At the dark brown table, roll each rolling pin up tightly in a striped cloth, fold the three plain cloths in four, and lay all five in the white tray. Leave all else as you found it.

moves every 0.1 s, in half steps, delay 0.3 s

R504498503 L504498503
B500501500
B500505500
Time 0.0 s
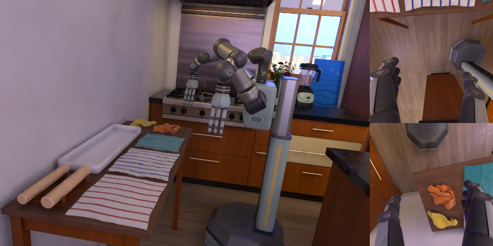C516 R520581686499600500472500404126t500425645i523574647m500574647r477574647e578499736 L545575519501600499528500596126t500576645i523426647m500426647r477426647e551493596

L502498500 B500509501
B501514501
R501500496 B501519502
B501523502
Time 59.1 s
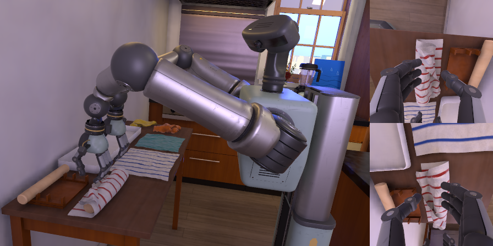C516 R438603489492600501599508486041t500470645i523528646m500528647r477528647e502507531 L433605446492600501401491514040t500530645i523472647m500472646r477472647e479510385

R499500496503500521500t500507500i500494500m500493500r500492500 L510500497501500508500t500507500i500493500m500493500r500492500
R498500498503500523500t500510500i500490500m500490500r500489500 L511500495503500510500t500509500i500490500m500491500r500490500
R497502496503500523500t500511500i500489500m500490500r500494500 L511500495503500508500i500493500
R495504495503500523500t500505500i500496500m500495500r500494500 L511502495501500508500t500505500
R494504497503500523500t500505500i500496500m500496500r500496500 L510504497501500508500
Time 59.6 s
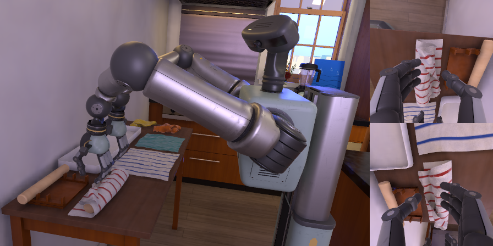C516 R437604488482598503597518486033t500473645i523524646m500524647r477523647e503506534 L434606446488599502402488514048t500533645i523468647m500468646r477468647e479510382

R494506497503500523500t500503499i500499500m500498499r500496499 L510504497501500508500
R494506497503500523500t500511496i500494498m500494498r500494497 L508502497501500508500
R496506497503500523500t500502500i500498500m500499500r500499500 L508504497501500508500
R494508497503500523500t500505498i500498499m500497499r500497499e497502496 L508506499501500508500
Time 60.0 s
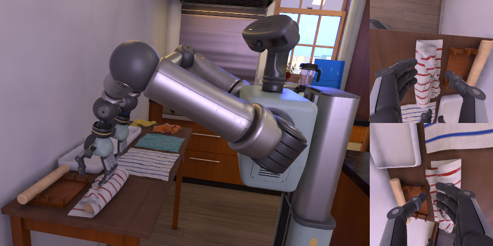C516 R435604488466594505593535486018t500481645i523517646m500517647r477516647e504506536 L436606445482598503403481514058t500539645i523463647m500463646r477462647e479509379

R494508499503500523500t500497502i500501501m500501501r500502501 L508506499501500508500
R494508499505500523500 L508506497501500508500
R494510497503500523500 L508506497501500508500
R494512497503500523500 L506506497501500508500
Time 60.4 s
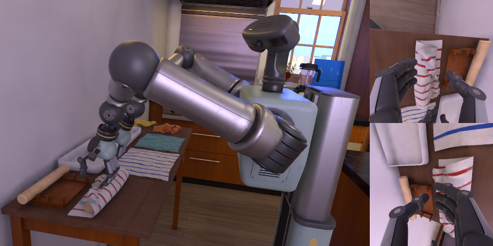C516 R433606487450586507586550487010t500486643i523514646m500514646r477513646e504506536 L437608445475597504404475514059t500539645i523463647m500463646r477462647e479510378

R494512499503500523500e486528500 L506508499501500508500
R492514499503500523500e483540506 L508510499503500508500
R492516501503500523500e482538500 L508512499503500508500
R492518499505500523500e481532489 L506514499501500508500
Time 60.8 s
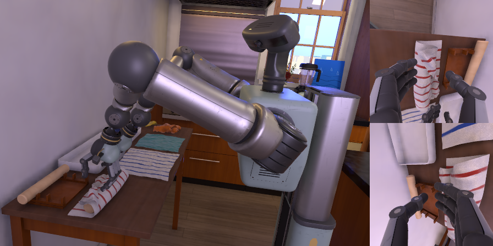C516 R431608487436576509576564489013t500484645i523515646m500515647r477515646e502510535 L438609444470595504406469514059t500539645i523463647m500463646r477462647e479510376

R492518497505500525500e481542493 L506514499501500508500
R492520499503500525500e482554502 L506514499501500508500
R492520501503500523500e484550500 L506514499501500508500
R492518501503500521500e486548498 L506514501501500508500
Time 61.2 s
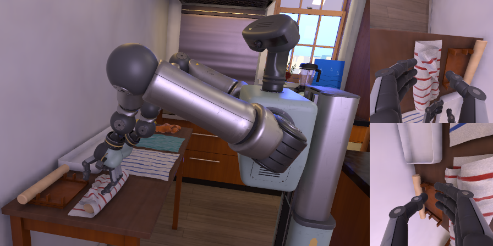C516 R428612487424564511563577491013t500484645i523515646m500515647r477515646e498518534 L439612444463593505408463513059t500539645i523463647m500463646r477462647e479511376

R496512499502500514500e492534501
hold
hold
hold
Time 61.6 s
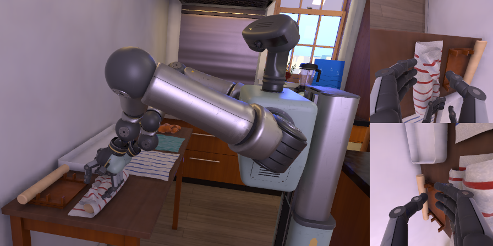C516 R426616487415551512551586493013t500484645i523515646m500515647r477515646e495528534 L439616444458591506410458513059t500539645i523463647m500463646r477462647e478513376

hold
hold
L500500500
R500498498
hold
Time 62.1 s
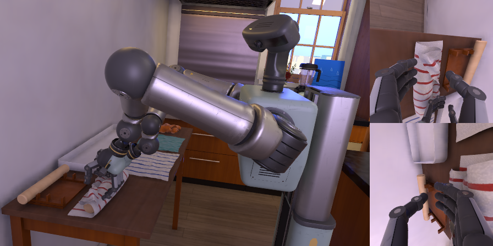C516 R426616487414550512549587493013t500484645i523515646m500515647r477515646e495528535 L439616444458591506410458513059t500539645i523463647m500463646r477462647e478513376

hold
hold
R502500500 L502504500
R502504500 L500512500
R502506500 L500514500e497506508
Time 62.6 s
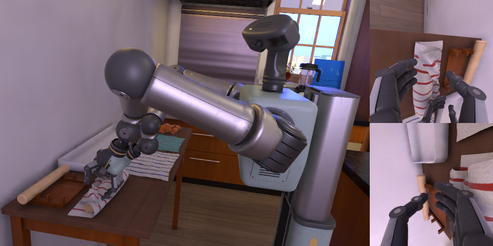C516 R425616487414550512549587493013t500484645i523515646m500515647r477515646e495528534 L439616444458591506410458513059t500539645i523463647m500463646r477462647e478513376

R504506499 L500514500
R504504499 L502512500
R504506499e501514508 L502512498
Rm500501500e501514508
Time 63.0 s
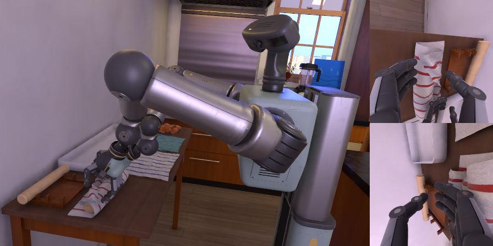C516 R425618487414550512549587493013t500484645i523515646m500514646r477514646e495529534 L439619444458591506410458513059t500539645i523463647m500463646r477462647e478514377

R504506501r500502501 L500500500
Ri500501500
Rm500502500r500503501
hold
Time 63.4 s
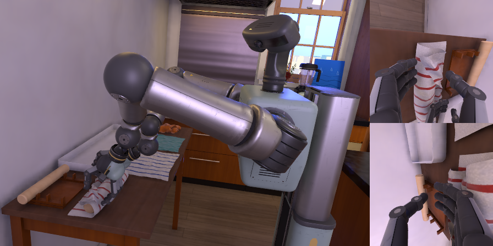C516 R425618487415551512550586492012t500484645i523514646m500514646r477514647e495530536 L439621444458591506410458513059t500539645i523463647m500463646r477462647e477515377

Ri500502501m500503501 L494494501
L486492502
L481490504
Rr500503500 L482490502
Rm500503500 L482490502
Ri500501500 L482490502
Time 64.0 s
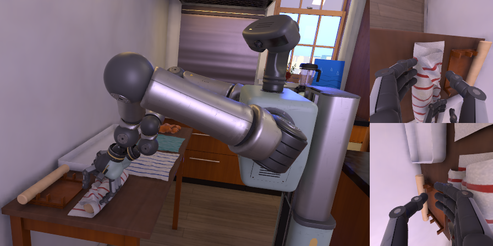C516 R425618487415551512550586492013t500484645i523515647m500514647r477514647e495530536 L437620444458591506410458513059t500539645i523463647m500463646r477462647e477515378

L481492504
L481494504
Rr500503501 L481496504
L482498502
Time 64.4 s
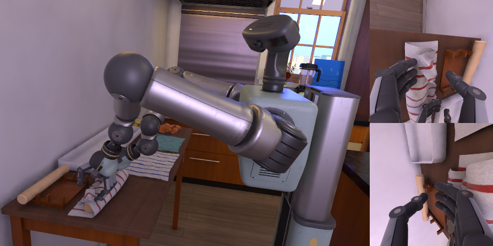C516 R425618487415551512550586492014t500484645i523516647m500515647r477515646e495530536 L432618445458591506410458513059t500539645i523463647m500463646r477462647e477515378

L480502501
Ri500500499 L479504503
L481506504
Rr500502500 L484506502
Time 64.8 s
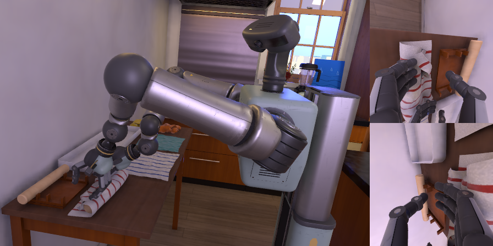C516 R425618487415551512550586492014t500484645i523516647m500515646r477515647e495530536 L427618445458591506410458513059t500539645i523462647m500463646r477462647e477516379

L484508502
L484510502
L486514502
L486514502
